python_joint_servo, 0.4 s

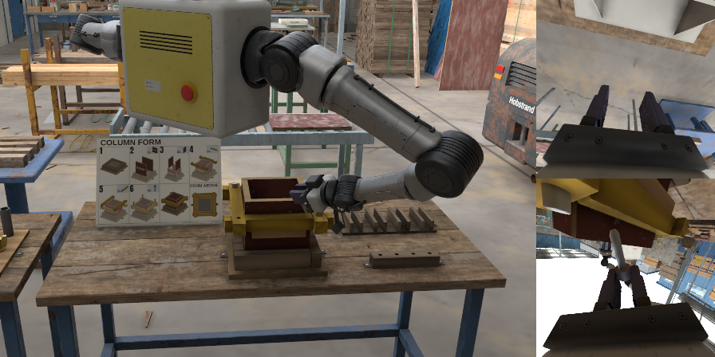R joints 14 68 -75 127 152 -14 31, 226 -147 262, 14 94 -30, -93 2 -36, 18. L joints 86 75 -115 87 90 -61 -126, 449 560 288, 1 0 -100, -67 74 0, 49. Torso joints 541. Camera -930 -882 826, 76 55 -36, 59 -81 2
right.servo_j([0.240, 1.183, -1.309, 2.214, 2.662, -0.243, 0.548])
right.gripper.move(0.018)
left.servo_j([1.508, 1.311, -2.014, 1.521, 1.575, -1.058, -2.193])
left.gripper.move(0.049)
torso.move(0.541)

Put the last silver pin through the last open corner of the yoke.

right.servo_j([-0.254, 0.907, -0.978, 2.255, 2.521, -0.115, 0.609])
right.gripper.move(0.000)
left.servo_j([1.508, 1.311, -2.014, 1.520, 1.576, -1.058, -2.194])
